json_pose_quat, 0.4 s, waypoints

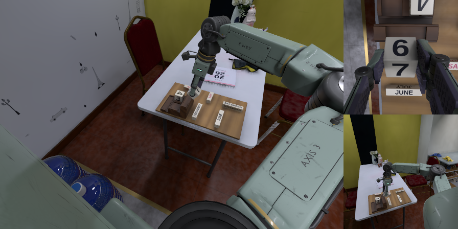R 721 252 887, -3 16 -99, 99 16 -1, 39. Base. Head 33 49. Camera 221 42 1326, 55 36 -75, 55 -84 0
{"arm": {"position": [0.721, 0.252, 0.887], "rotation": [0.065, -0.646, -0.759, -0.050], "gripper": 0.039}, "base": [0.000, 0.000, 0.000], "head": [0.577, 0.852]}

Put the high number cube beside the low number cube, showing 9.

{"arm": {"position": [0.690, 0.329, 0.848], "rotation": [-0.109, -0.640, -0.754, 0.096], "gripper": 0.031}, "head": [0.579, 0.851]}
